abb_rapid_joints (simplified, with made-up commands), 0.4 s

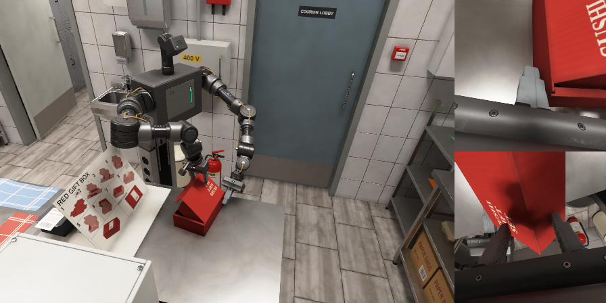R joints 106 46 -110 116 -65 11 57, 475 -249 1050, 0 23 -97, -97 -25 -6, 60. L joints 72 -2 -107 59 -16 13 -109, 583 -187 917, 9 -81 -58, -99 -11 0, 0. Torso joints 818. Base. Camera 1174 -1037 1930, -47 68 -57, 81 59 4
T_ROB_R: MoveAbsJ [106.2,45.6,-109.7,116.4,-65.3,10.9,56.9], v10, fine, tool0;
T_ROB_R: g_MoveTo 59.9;
T_ROB_L: MoveAbsJ [72.1,-1.9,-107.1,59.4,-15.6,12.9,-108.6], v10, fine, tool0;
T_ROB_L: g_MoveTo 0.0;
Set_torso [818.3];
Set_base [0.0,0.0,0.0];

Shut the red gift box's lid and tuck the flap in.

T_ROB_R: MoveAbsJ [98.8,55.6,-111.2,130.0,-52.2,-16.5,51.4], v150, fine, tool0;
T_ROB_R: g_MoveTo 47.0;
T_ROB_L: MoveAbsJ [72.1,-1.9,-107.0,59.3,-15.6,13.0,-108.6], v10, fine, tool0;
